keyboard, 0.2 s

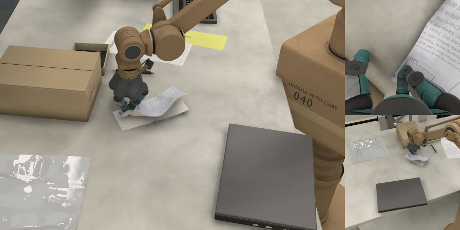R -94 890 1152, -4 99 9, 44 10 -89, 43, tips 0 -77 120, 8 5 119, -9 5 119. Camera 910, 3 62 78, 100 -4 0

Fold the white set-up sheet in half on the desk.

> index 4 2 2 middle -1 0 0
